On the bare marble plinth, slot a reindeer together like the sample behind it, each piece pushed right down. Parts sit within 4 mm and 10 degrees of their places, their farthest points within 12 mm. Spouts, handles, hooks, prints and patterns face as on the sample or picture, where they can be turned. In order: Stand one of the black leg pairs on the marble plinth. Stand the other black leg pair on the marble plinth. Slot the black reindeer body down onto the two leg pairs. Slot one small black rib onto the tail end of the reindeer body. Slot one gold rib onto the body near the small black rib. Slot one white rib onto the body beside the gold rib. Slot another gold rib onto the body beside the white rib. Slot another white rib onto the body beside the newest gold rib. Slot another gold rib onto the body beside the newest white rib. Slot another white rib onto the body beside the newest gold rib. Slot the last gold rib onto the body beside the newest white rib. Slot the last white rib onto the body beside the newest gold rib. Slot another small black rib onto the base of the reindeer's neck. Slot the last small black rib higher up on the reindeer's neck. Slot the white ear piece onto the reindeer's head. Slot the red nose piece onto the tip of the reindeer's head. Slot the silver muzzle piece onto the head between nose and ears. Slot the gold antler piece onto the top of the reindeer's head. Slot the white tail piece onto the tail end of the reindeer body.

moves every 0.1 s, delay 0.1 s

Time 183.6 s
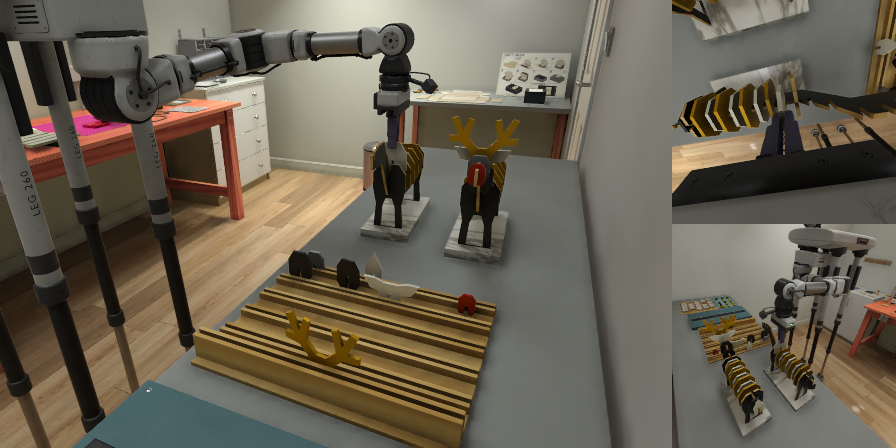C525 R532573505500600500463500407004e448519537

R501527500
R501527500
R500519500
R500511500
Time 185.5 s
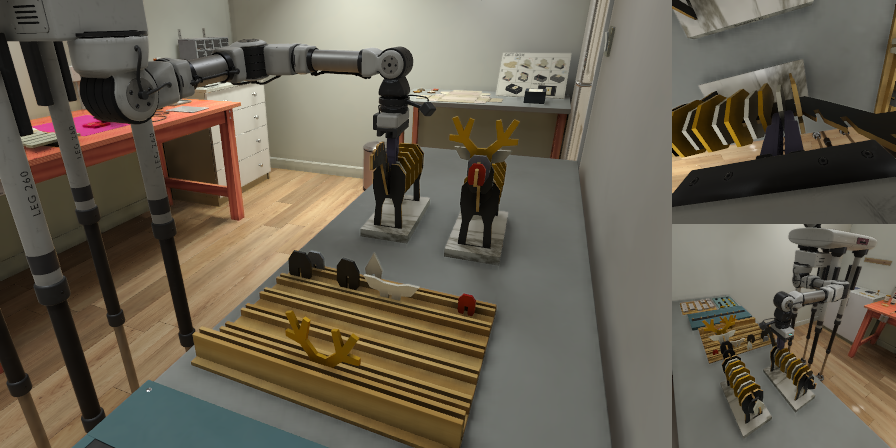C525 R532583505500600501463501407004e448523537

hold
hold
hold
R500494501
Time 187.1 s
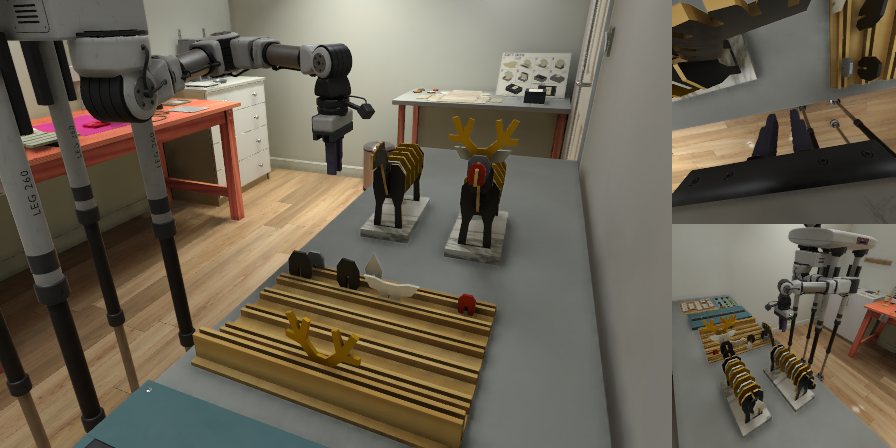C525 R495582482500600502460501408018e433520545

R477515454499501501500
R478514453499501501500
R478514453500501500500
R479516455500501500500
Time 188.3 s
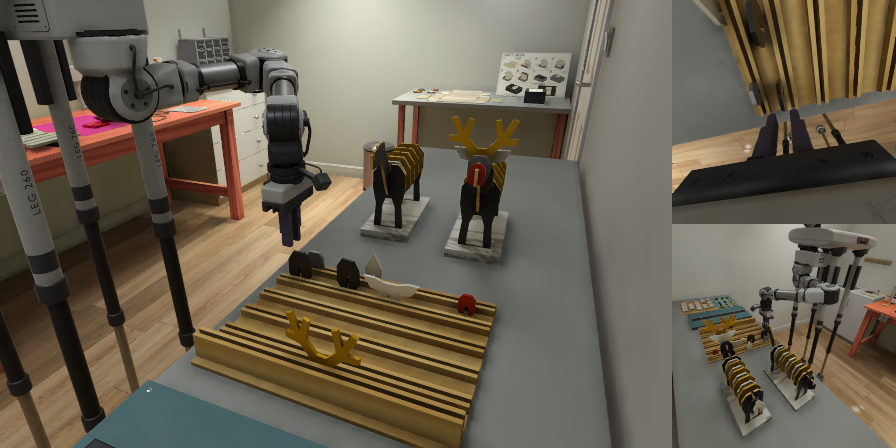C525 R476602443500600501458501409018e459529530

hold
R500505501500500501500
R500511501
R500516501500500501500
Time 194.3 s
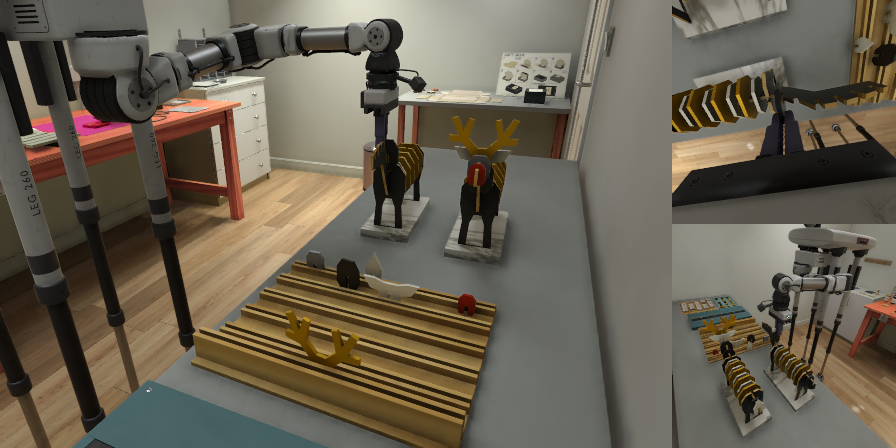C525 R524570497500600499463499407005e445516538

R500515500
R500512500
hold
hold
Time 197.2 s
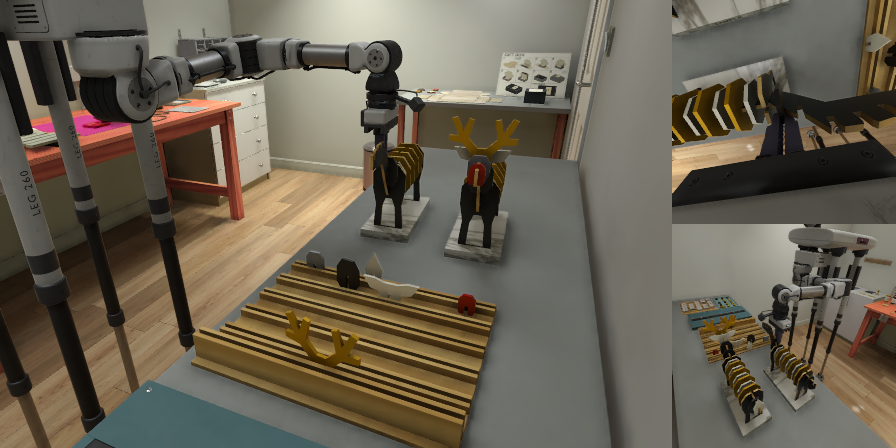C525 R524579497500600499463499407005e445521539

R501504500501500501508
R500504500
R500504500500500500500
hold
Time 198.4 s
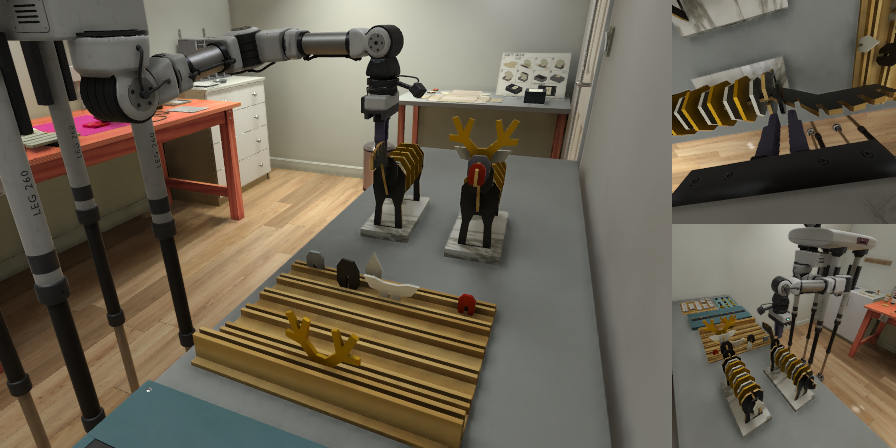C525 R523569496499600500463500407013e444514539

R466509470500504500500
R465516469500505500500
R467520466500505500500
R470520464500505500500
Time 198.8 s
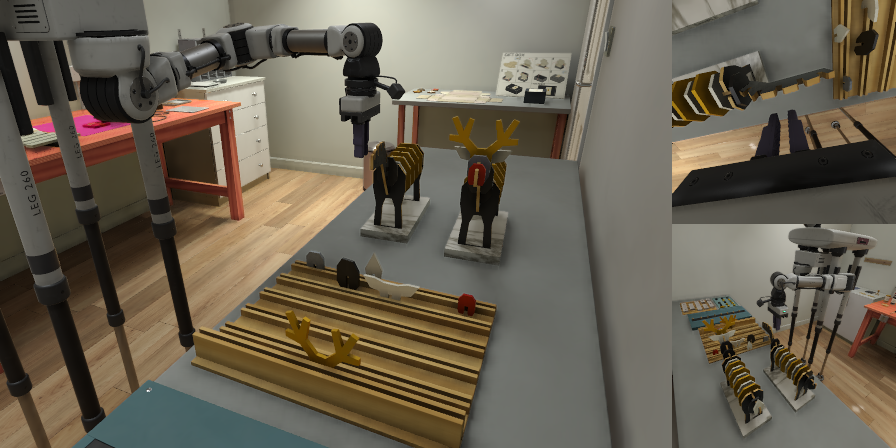C525 R509573483500600500457500410019e440515541

R475520461500504501500e512508495
R481520458500504501500e521511490
R487520455500505500500
R493519453500505500500
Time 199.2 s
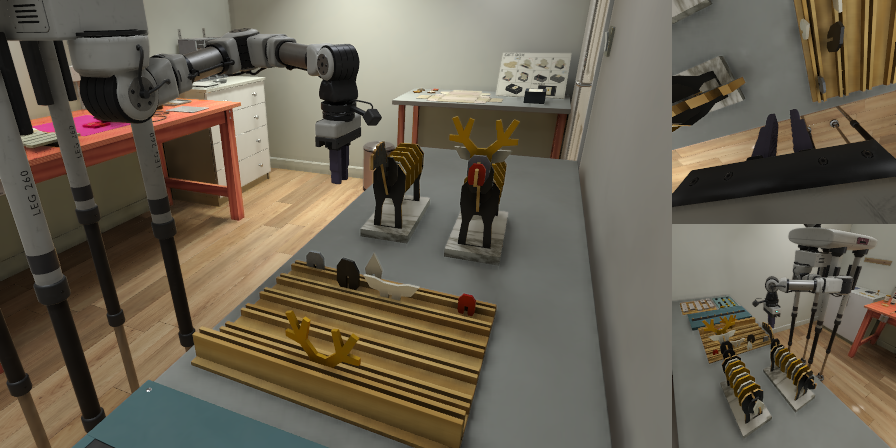C525 R499582465500600501451501413019e449519536

R499519453500504500500
R504519454500504500500
R505521458500504500500
R504523465500503499500
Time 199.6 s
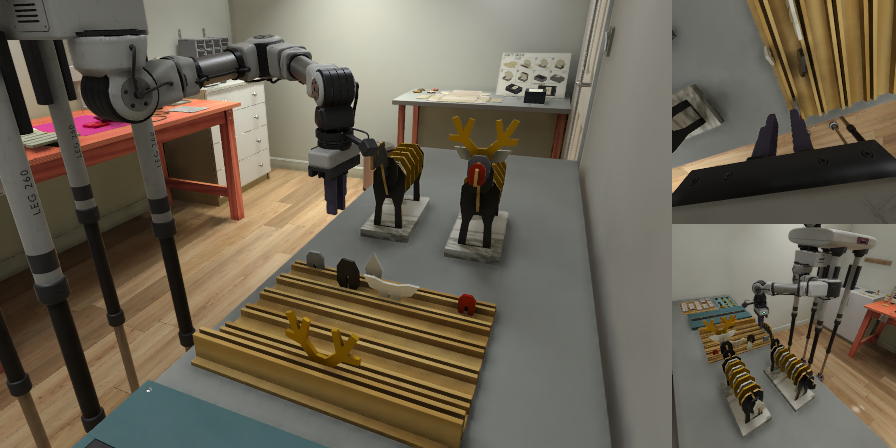C525 R499590445500600502445501416019e464523524

R503523476499502499500
R502522486499502500500
R501516493
R500510498
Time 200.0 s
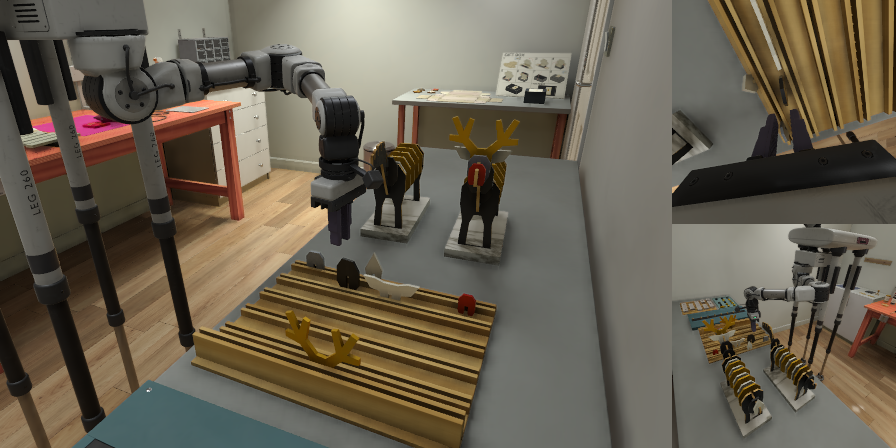C525 R500600435500600501442501418019e470527518

R500505500
hold
hold
hold
R501505500
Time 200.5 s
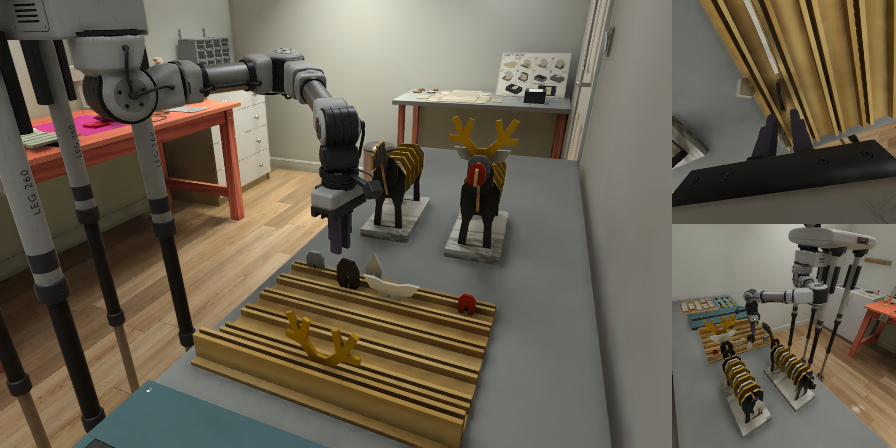C525 R500602435500600501442501418019e470528518

R501511501499500500500
R501516501
R500519500
R500516499
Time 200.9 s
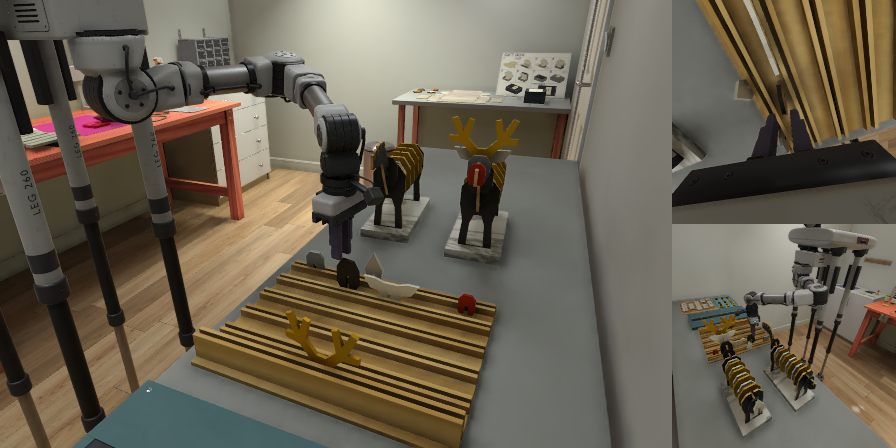C525 R501607435500600500442500418019e470532518

R500510500
R500504500
hold
hold
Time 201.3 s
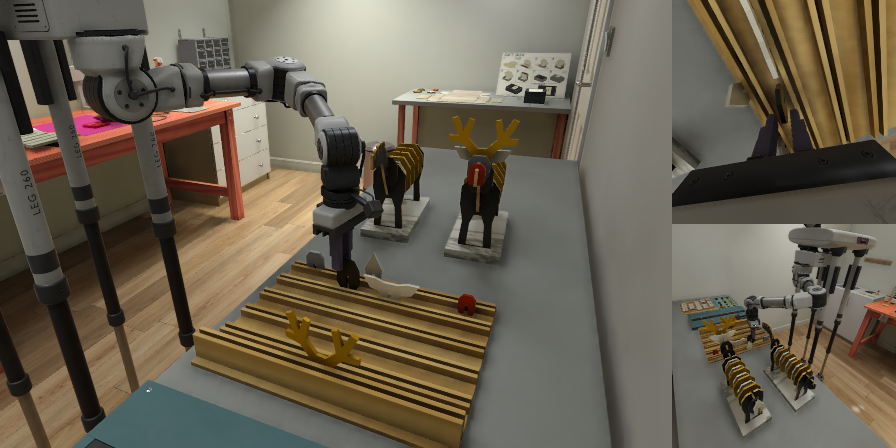C525 R501611435500600500442500418019e470533518

R500500500500499500481
hold
hold
hold
hold
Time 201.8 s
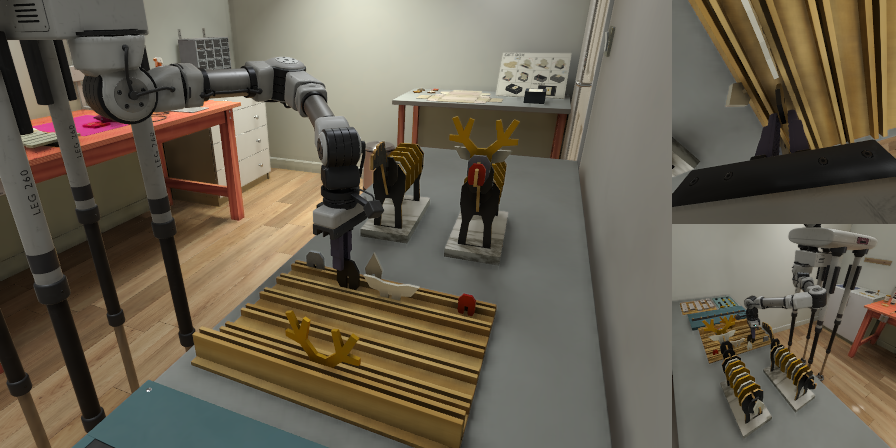C525 R501611435500600500443500418005e470533518

hold
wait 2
R500490500
R500478501e498492503
R500466502
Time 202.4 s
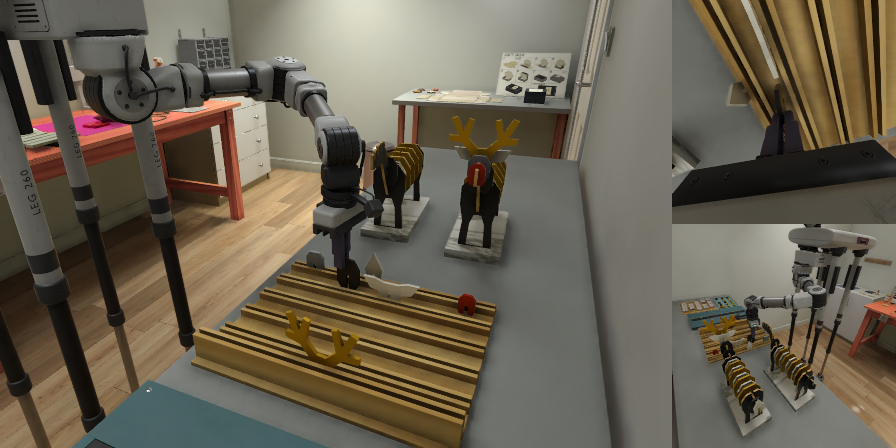C525 R501608435500600500443500418005e470531518

R501458504500499501500
R503452508
R505450513500498500500
R507451517500497500500
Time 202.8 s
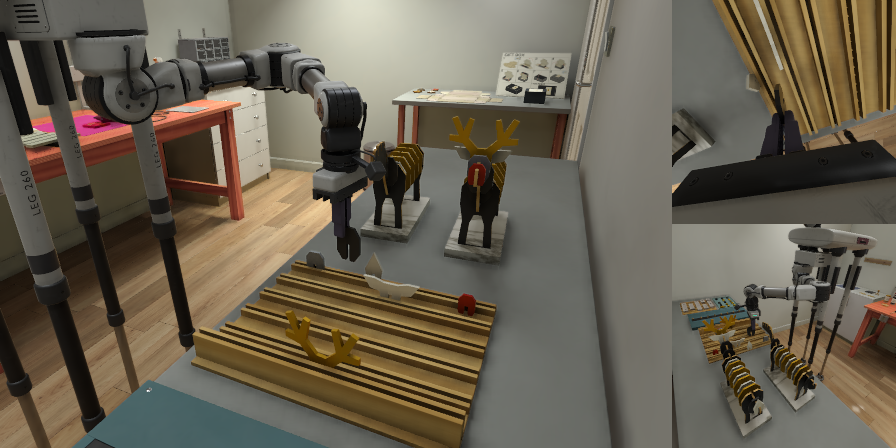C525 R501589438500600500444500417005e466521521

R508453520500496500500
R510454523500495500500
R510456526500495500500
R511458528500496500500
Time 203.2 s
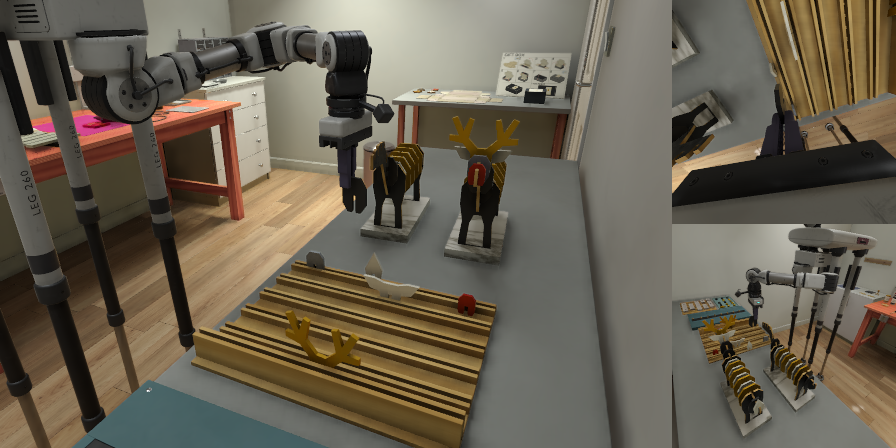C525 R505568447500600500450500414004e459511526

R512459530500496500500e485487509
R514462533500496500500
R515466536500496500500
R516472540500496500500
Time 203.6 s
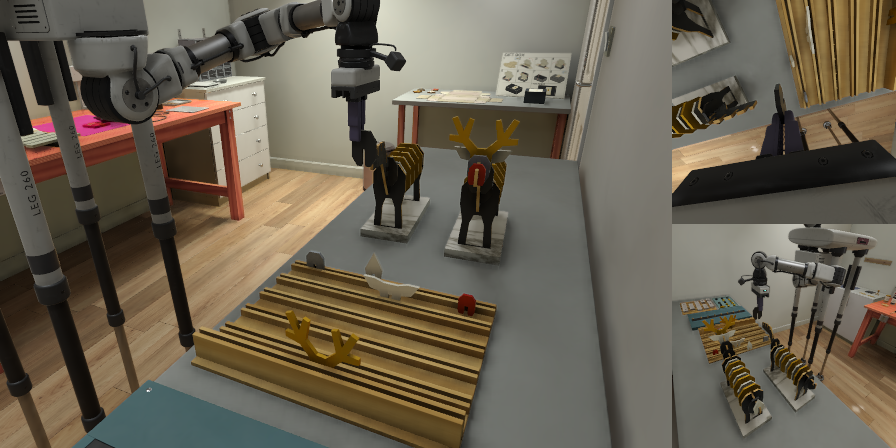C525 R511551461500600499455499411004e453506530

R517479543501496500500
R518488545501496500500
R517498544500496500500
R514508536500497500500
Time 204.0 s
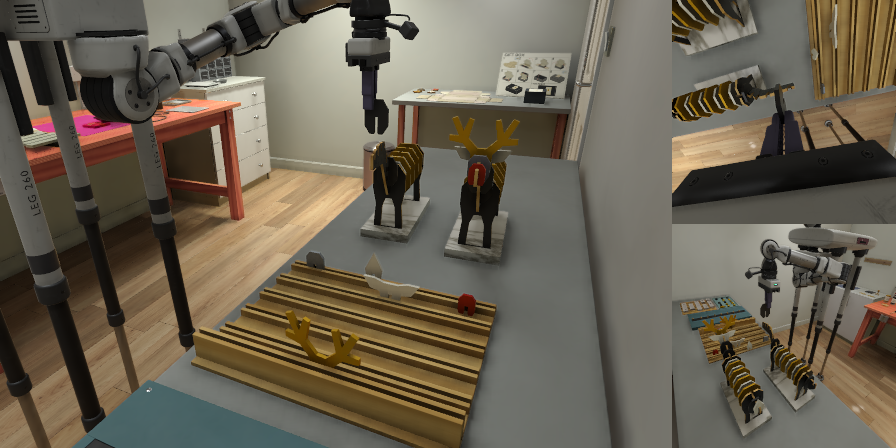C525 R518543480500600499461499408004e447505534

R511514526
R506515514501499500500
R502513505
R501509501
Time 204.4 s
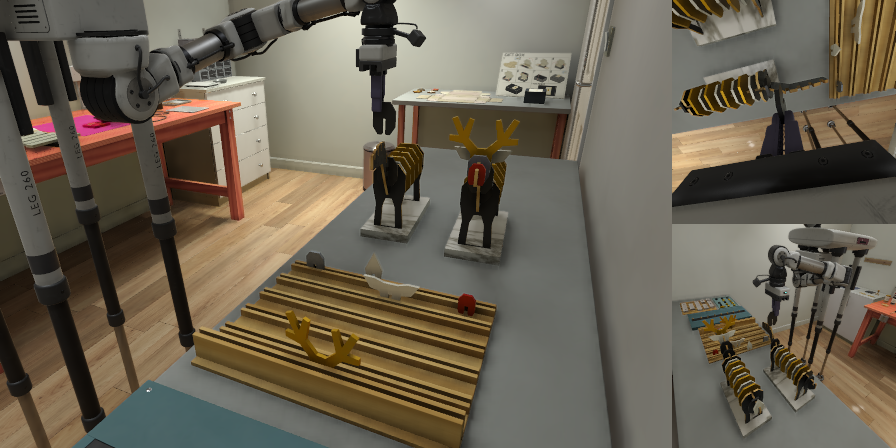C525 R522548490500600500463500407004e446508535

R500506500
R500505500
R500504500
R500504499
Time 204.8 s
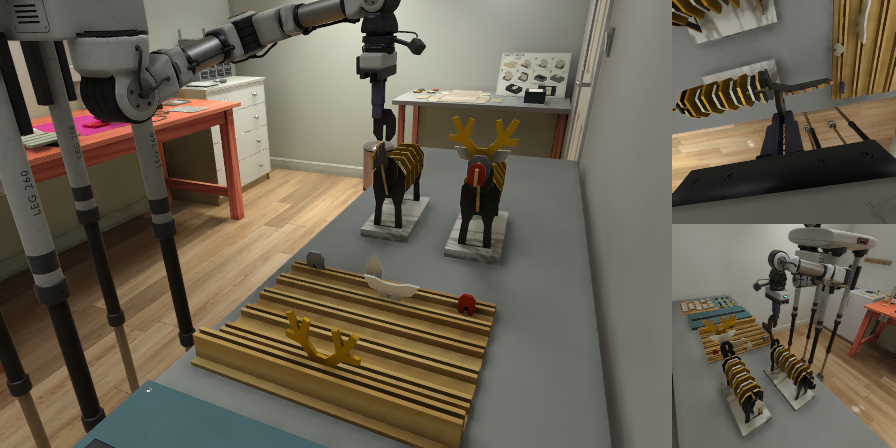C525 R522551490500600500463500407004e446509536

R500503499
hold
hold
R500502500
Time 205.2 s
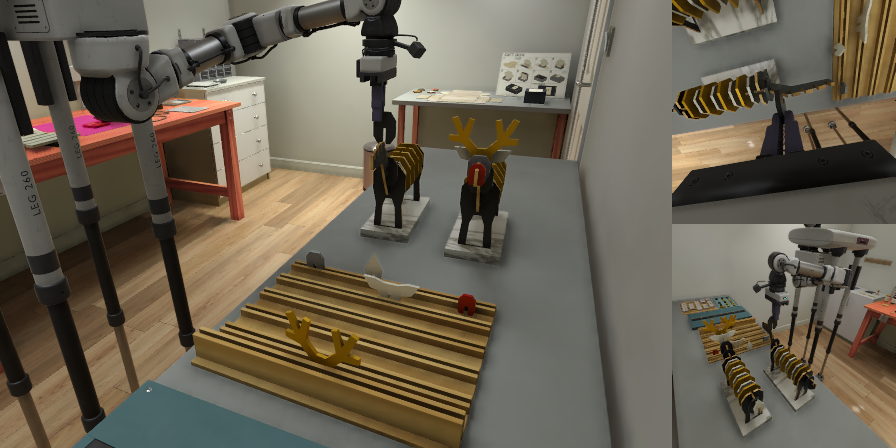C525 R522552490500600500463500407004e446509536

R501504501499500499500
R501508501
R500510501
R500512501
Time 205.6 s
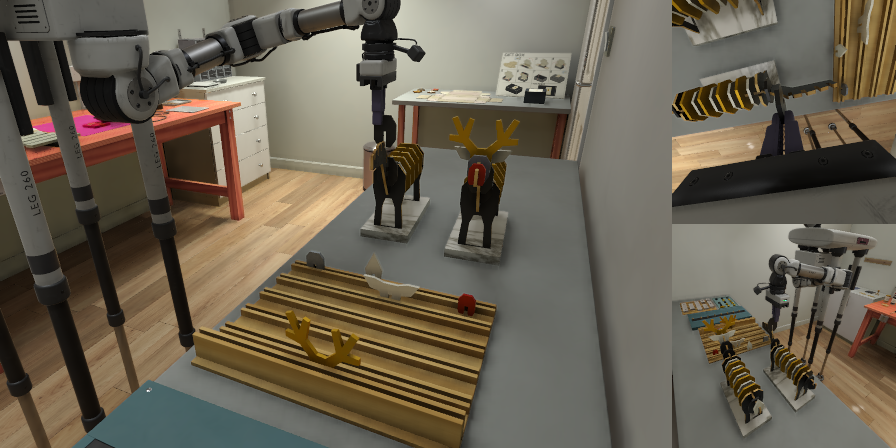C525 R522555490501600499463499407004e446511537

R501513502
R501518503
R502523503
R502524504
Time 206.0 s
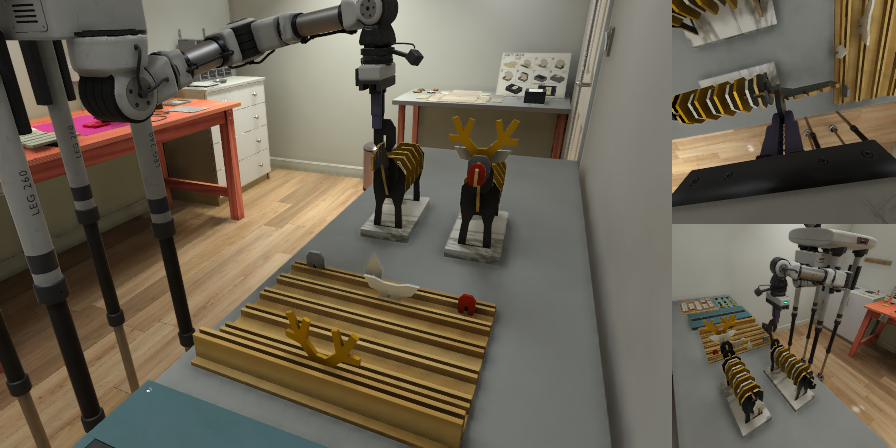C525 R522558490502600498463499407004e445513537

R502524504
R502524504
R502523504
R502520503
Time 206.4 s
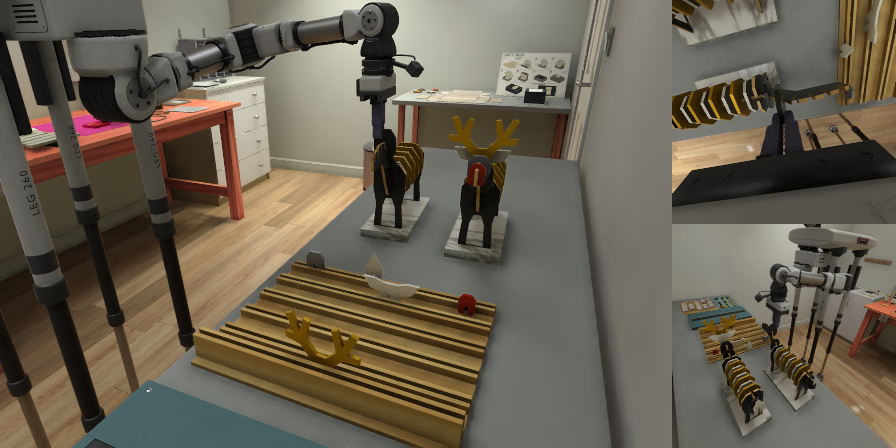C525 R522563491501600498462499407004e445516538

R502518503
hold
hold
hold
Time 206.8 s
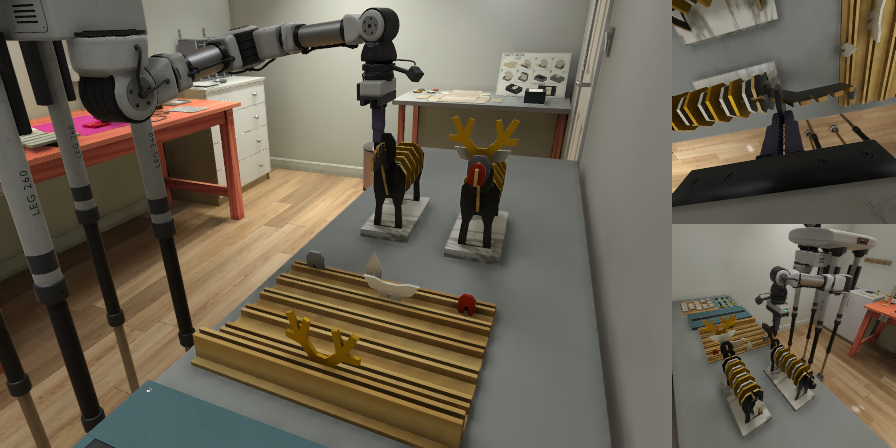C525 R522564491501600498462499407004e445516538

hold
R501514502502499501500
R502516503503499500500
R502517503
R502519503
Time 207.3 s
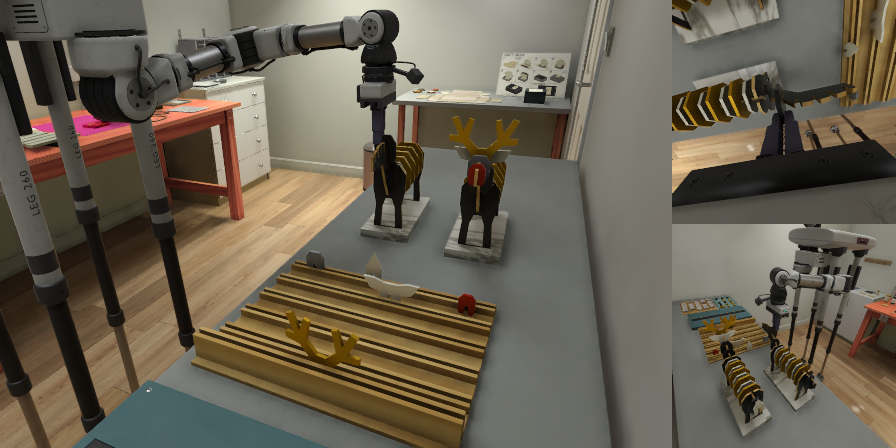C525 R522565491502600499463500407004e445516538

R502521504
R503521504
R502517504
hold
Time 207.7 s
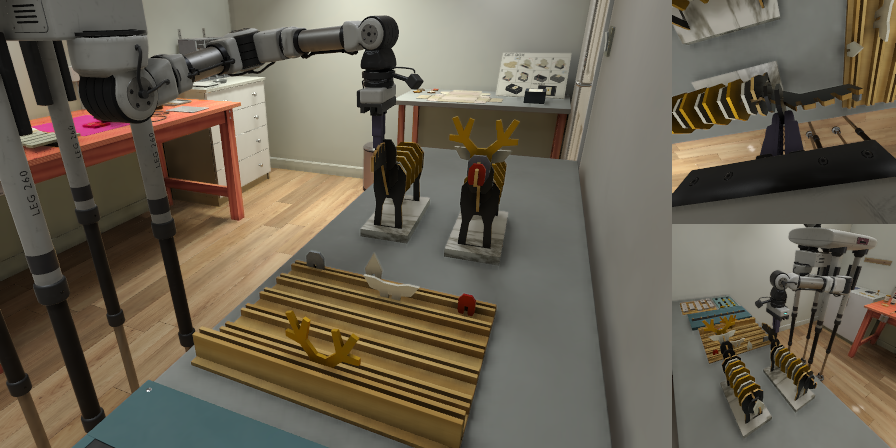C525 R523568492502600499463500407004e445518538

hold
hold
R502515503
R502519503501500501500
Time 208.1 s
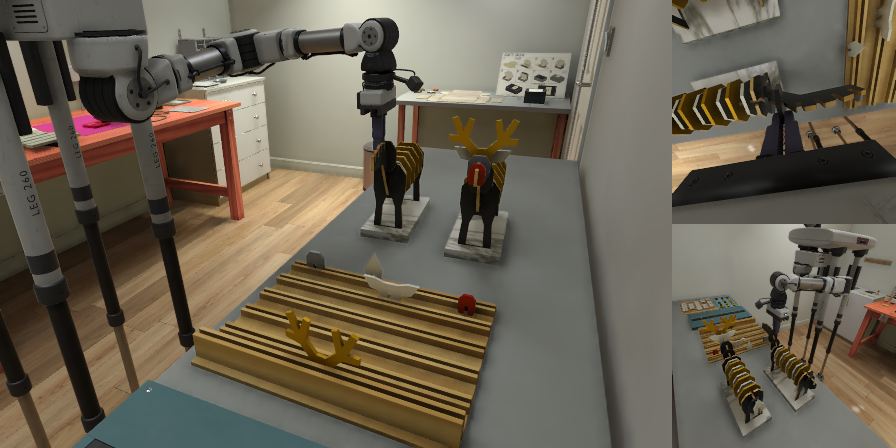C525 R523569492502600499463500407004e445518538

R502522503500500502500
R502522503
R502521503
R502518503
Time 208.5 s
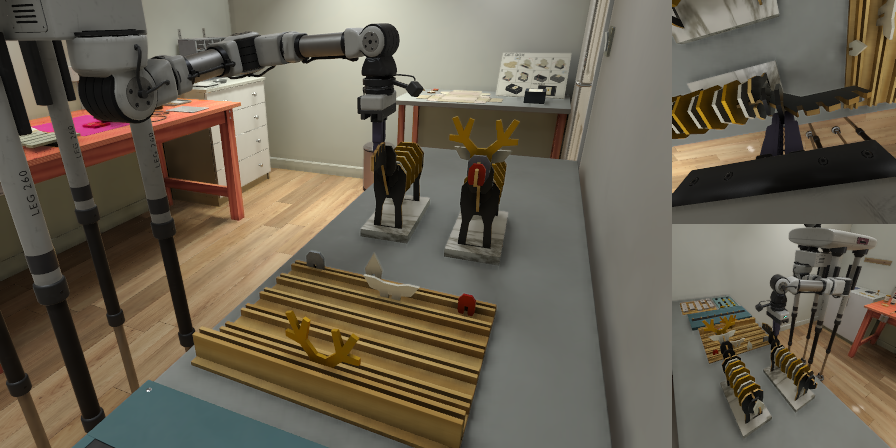C525 R523572492501600499462499407004e445520539

hold
R501514502
R501509501
R500504500
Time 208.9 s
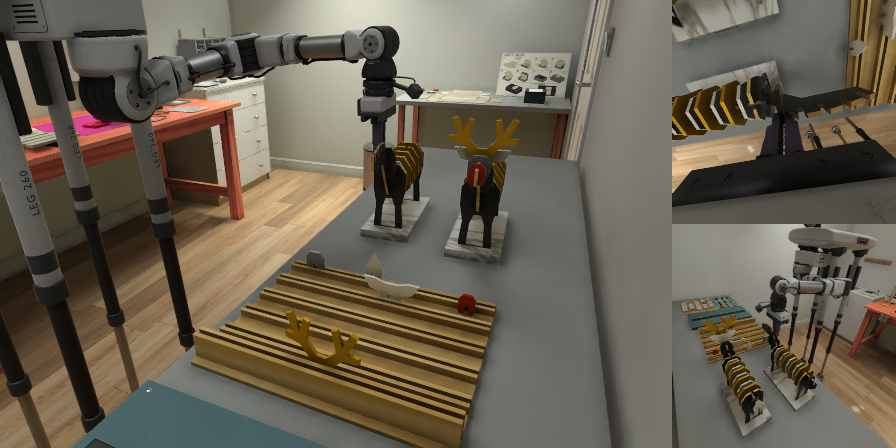C525 R523572492501600499462499407004e445520539

R500503500
hold
hold
R500503500501499500510
R500503500501499500509
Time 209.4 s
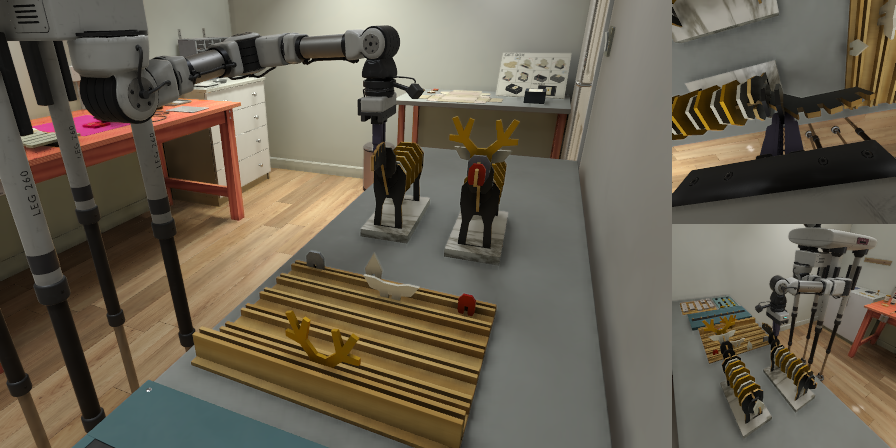C525 R523572492501600499463499407004e445520539

hold
hold
hold
R501502500
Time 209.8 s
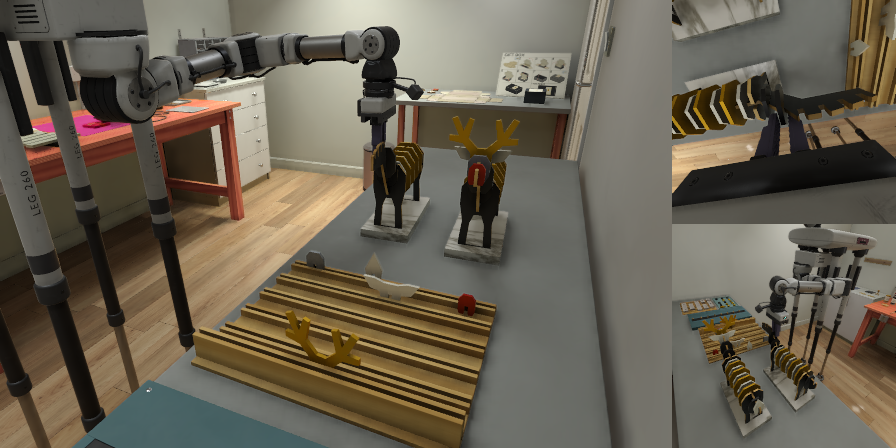C525 R523573492501600499463500407013e445520539

R500497500
R500492500
R500482501
R500471501
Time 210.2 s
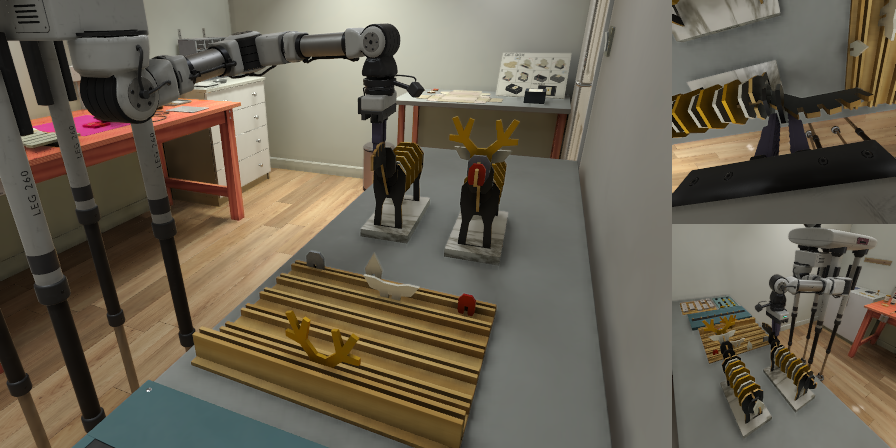C525 R523569492501600500463500407013e445518538

R499465492
R498467476500501501500
R497477462500502501505e517490486
R497491453
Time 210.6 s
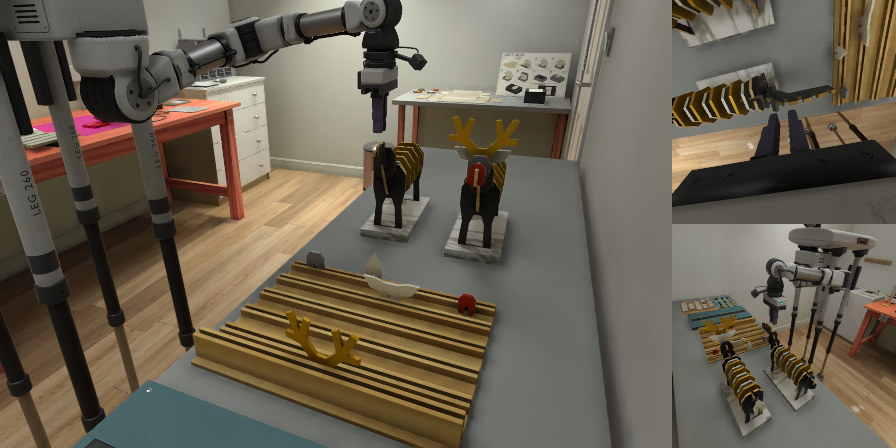C525 R522556483500600500462500407013e449511534

R497503450500501500500
R497511450500502500500
R497518452
R498524454500501500500
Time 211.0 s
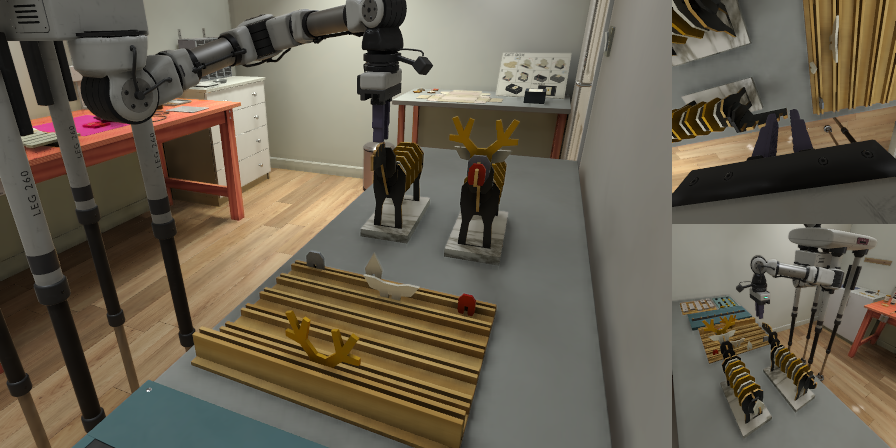C525 R521559461500600500460500408018e460511526

R498529457501501500500
R498533460500501500500
R498536463500501500500
R499539465500501500500
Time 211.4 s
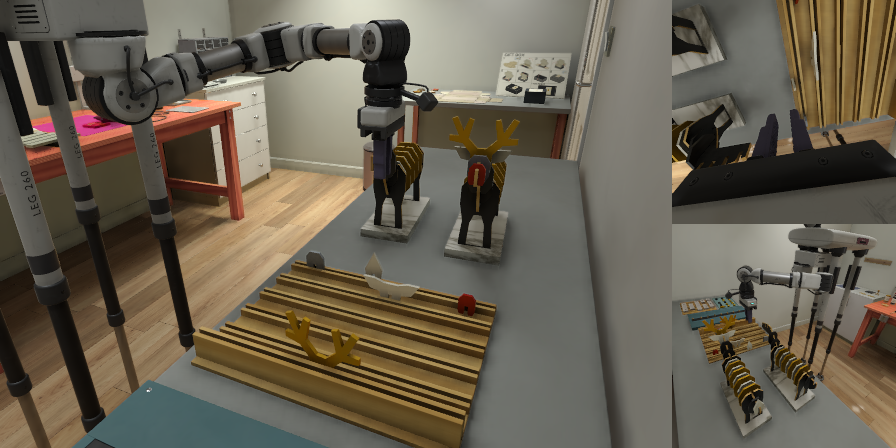C525 R520574443500600501459501409018e469516517

R499540466500502500500
R498540467
R498540470
R499539474500501499500
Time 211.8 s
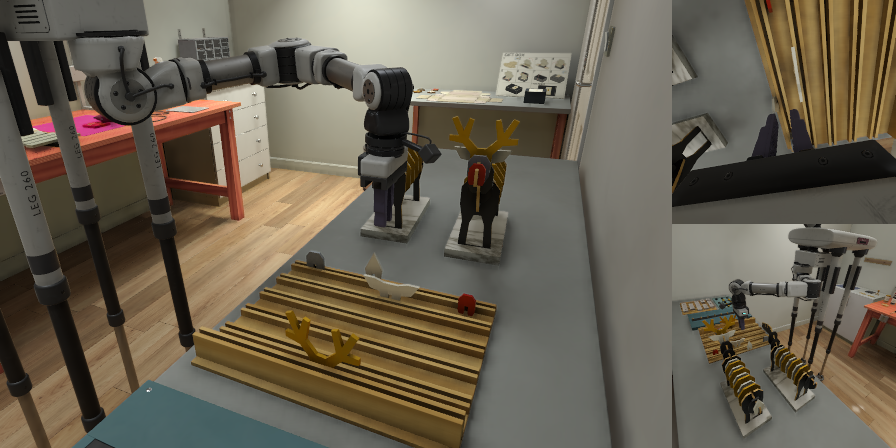C525 R520591429499600501457501410018e477524507

R500535480
R500530488e506519490
R500523494
R500515498
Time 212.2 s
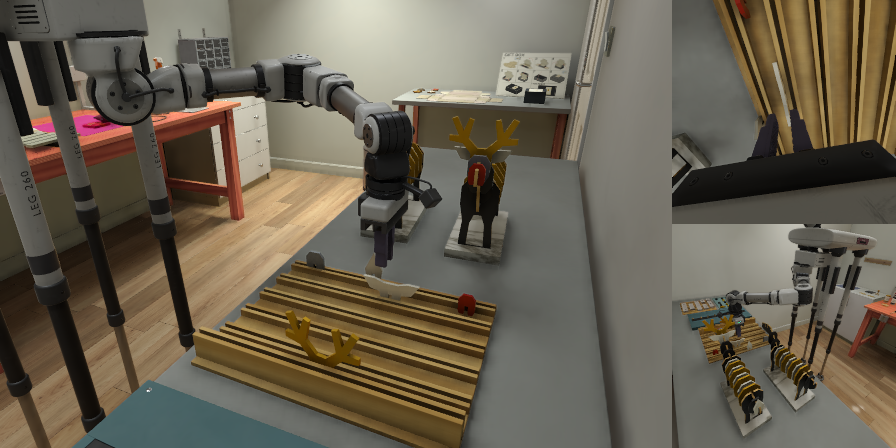C525 R520605423500600502456501410018e480532502

R500507500
hold
R500501500
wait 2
R500504500499500501500
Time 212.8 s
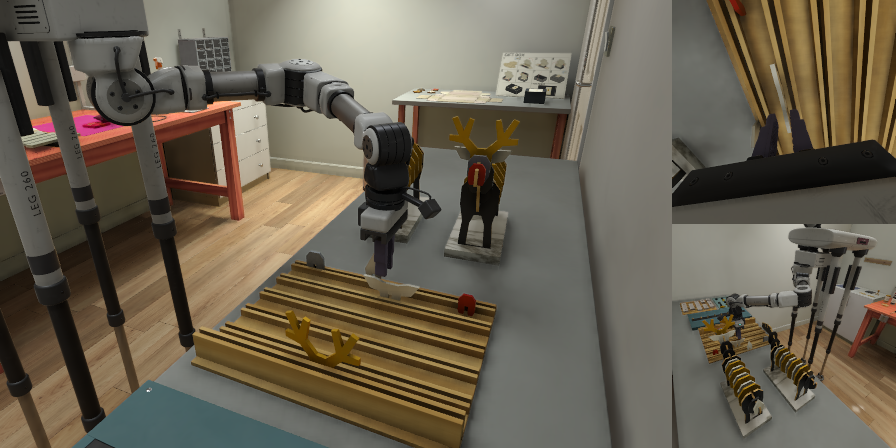C525 R520607423500600501456501410018e480533502

R499508501
R500515501
R500519501
R500520500499500500500
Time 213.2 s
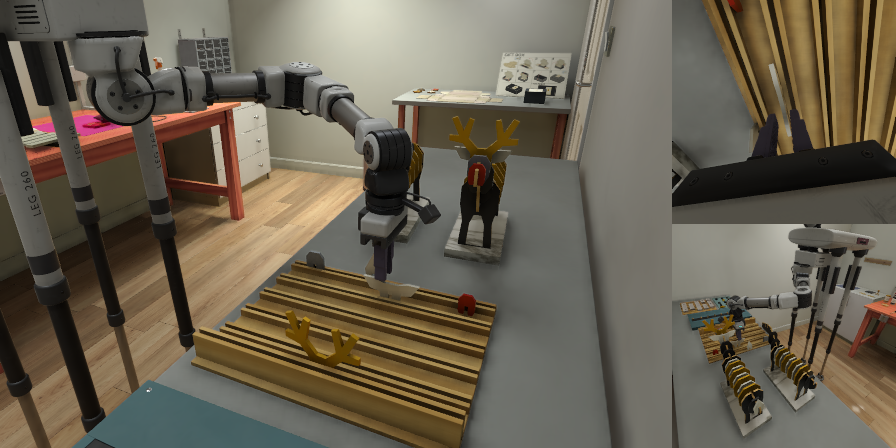C525 R520611423499600501456500410018e480536502

R500518500
R500513500
R500507499
R500503500
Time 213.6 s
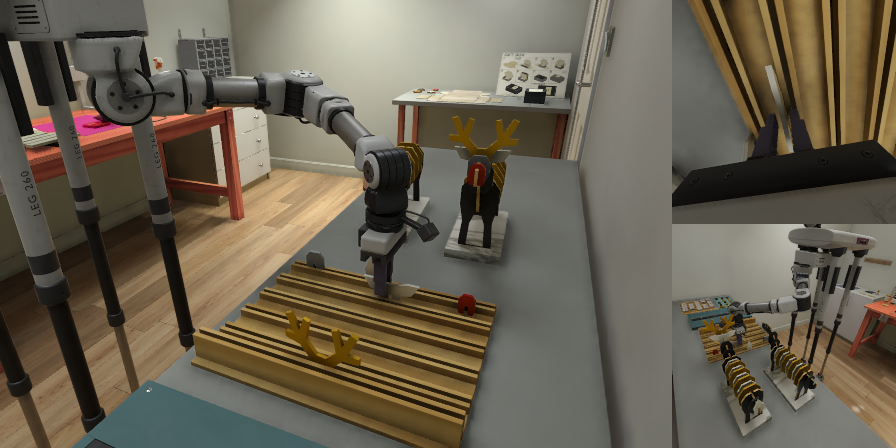C525 R520618423499600500456499410018e480539501

hold
R500500500500500500482
hold
hold
hold
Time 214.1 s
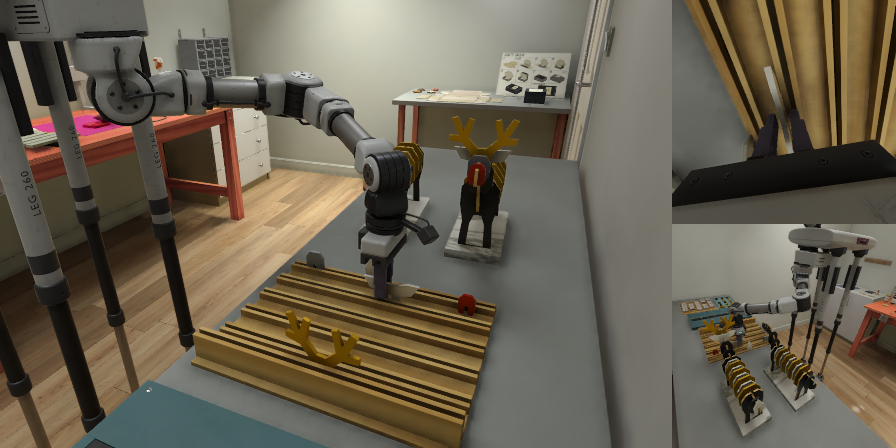C525 R520619423499600500456499410018e480539501

hold
hold
hold
hold
R500490500
